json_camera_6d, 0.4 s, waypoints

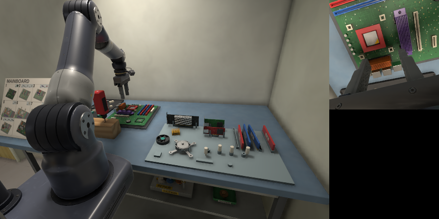R -237 -87 942, 8 91 42, -22 42 -88, 49. Base. Camera 424, -7 -90 -42
{"arm": {"position": [-0.237, -0.087, 0.942], "rotation": [0.972, 0.027, -0.235, -0.224, 0.424, -0.878], "gripper": 0.049}, "base": [0.000, 0.000, 0.000]}

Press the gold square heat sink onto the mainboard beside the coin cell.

{"arm": {"position": [-0.119, -0.056, 0.832], "rotation": [0.988, -0.008, -0.151, -0.133, 0.429, -0.894], "gripper": 0.049}, "base": [0.000, 0.000, 0.000]}
